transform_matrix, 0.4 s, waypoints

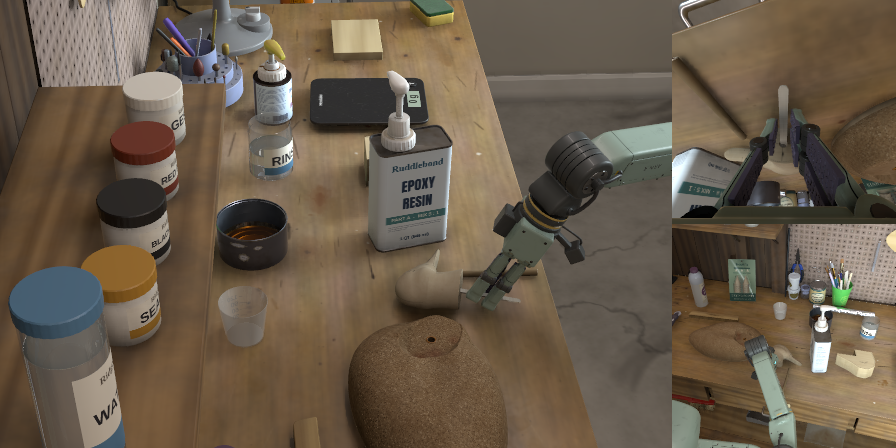R 652 -218 933, 44 -5 -90, 27 96 8, 16. Base. Camera 952 1031 1980, -5 -80 -59, -100 7 0
matrix: -0.859 0.267 0.438 0.652 0.274 0.960 -0.048 -0.218 -0.433 0.079 -0.898 0.933; gripper: 0.016
base: 0.000 0.000 0.000

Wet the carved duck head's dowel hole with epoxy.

matrix: -0.859 0.267 0.438 0.634 0.274 0.960 -0.048 -0.213 -0.433 0.079 -0.898 0.932
